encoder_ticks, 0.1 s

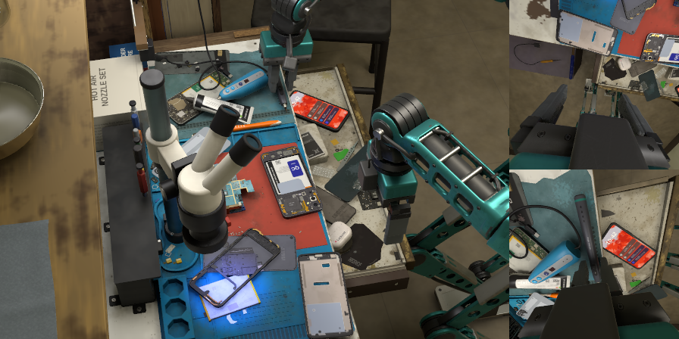R joints 105 51 -112 90 -84 76 -55, 519 -293 26, 10 0 -99, -99 -3 -10, 24. L joints 111 38 -92 98 108 -98 61, 441 151 159, 0 0 -100, 0 -100 0, 94. Torso joints 26. Camera 752 868 1192, -9 -63 -77, -98 18 -2
3246,2625,777,3067,1098,2908,1426,24,3310,2480,1000,3168,3276,932,2747,94,26

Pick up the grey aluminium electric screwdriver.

3235,2623,775,3064,1092,2897,1427,24,3310,2480,1000,3168,3276,932,2747,94,26
